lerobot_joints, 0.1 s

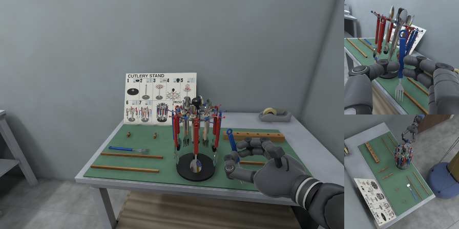R joints 32 81 -110 114 54 13 130, 504 -424 176, 83 53 -18, 56 -79 26, 6, tips 0 -15 159, 15 13 160, -15 13 160. Torso joints 894. Base. Camera 76 -320 504, 88 16 -44, 15 -99 -5
{"j1.pos": 32.5, "j2.pos": 81.1, "j3.pos": -109.6, "j4.pos": 113.6, "j5.pos": 54.4, "j6.pos": 12.6, "j7.pos": 129.8, "grip.pos": 4, "thumb_x.pos": 0.0, "thumb_y.pos": -15.3, "thumb_z.pos": 158.9, "index_x.pos": 15.2, "index_y.pos": 12.9, "index_z.pos": 159.9, "middle_x.pos": -15.2, "middle_y.pos": 12.9, "middle_z.pos": 159.9, "t1.pos": 893.7, "forward.pos": 0.0, "left.pos": 0.0, "turn_left.pos": 0.0}

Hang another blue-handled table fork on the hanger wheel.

{"j1.pos": 27.9, "j2.pos": 75.5, "j3.pos": -109.3, "j4.pos": 111.4, "j5.pos": 63.7, "j6.pos": 14.9, "j7.pos": 139.0, "grip.pos": 0, "thumb_x.pos": 0.0, "thumb_y.pos": -10.0, "thumb_z.pos": 155.7, "index_x.pos": 15.2, "index_y.pos": 8.9, "index_z.pos": 157.7, "middle_x.pos": -15.2, "middle_y.pos": 8.9, "middle_z.pos": 158.1, "t1.pos": 894.0, "forward.pos": 0.0, "left.pos": 0.0, "turn_left.pos": 0.0}
